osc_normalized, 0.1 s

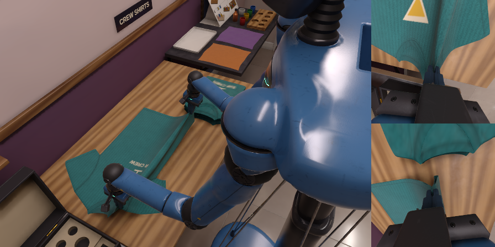R 529 -417 122, 13 0 -99, -99 4 -13, 4. L 555 202 121, 12 0 -99, -99 4 -12, 4. Base. Camera 30 598 1144, 33 -63 -70, -90 -44 -3

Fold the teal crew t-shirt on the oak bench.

[0.024, 0.001, 0.045, -0.007, -0.020, 0.001, 0.88, 0.022, -0.002, 0.048, 0.000, -0.023, 0.000, 1.00, 0.000, 0.000, 0.000]
